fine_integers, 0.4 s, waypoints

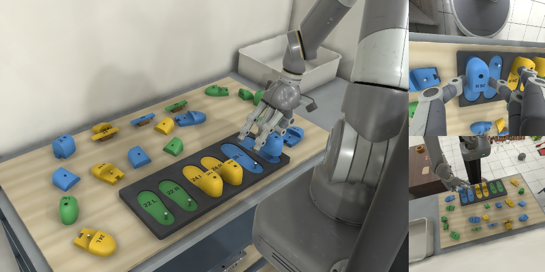R 417 -203 94, 1 24 -97, 0 97 24, 40, tips 0 -32 176, 30 95 176, 0 31 178, -30 95 176. Base. Camera -168 576 781, 60 -54 -59, -64 -76 3
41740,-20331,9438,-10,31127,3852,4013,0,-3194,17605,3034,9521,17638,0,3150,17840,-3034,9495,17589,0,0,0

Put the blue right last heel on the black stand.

41920,-20240,9248,-90,31456,3619,2519,0,-85,16349,3034,9487,17653,0,-1372,15711,-3034,9492,17587,-19,0,4
